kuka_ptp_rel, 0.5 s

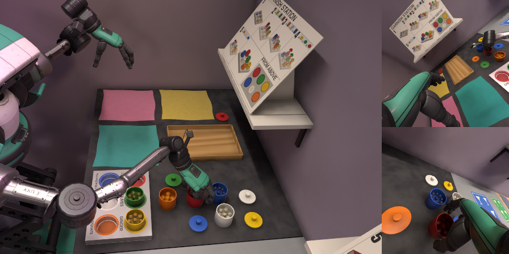R joints 91 20 -76 67 -141 86 -102, 705 -128 828, 0 0 -100, 84 -54 0, 75, tips 15 2 124, 23 92 125, 7 93 125, -10 40 66, -21 39 59. L joints 113 57 -46 122 87 -115 59, 417 202 1138, 0 1 -100, -100 -1 0, 96, tips 15 12 123, 21 -106 124, 4 -106 125, -13 -107 122, -28 -104 102. Torso joints 159. Base. Camera 522 -800 1694, 15 76 -64, 99 -12 10

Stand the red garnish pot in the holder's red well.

R: PTP_REL {A1 -0.37, A2 -0.08, A3 -0.25, A4 -0.19, A5 -0.20, A6 -0.46, A7 0.26}
R: GRIP(72.3)
R: SET_thumb({thumb_x -0.1, thumb_y 3.2, thumb_z 0.0})
R: SET_index({index_x 0.2, index_y -2.2, index_z 0.0})
R: SET_middle({middle_x -0.1, middle_y -4.0, middle_z 0.0})
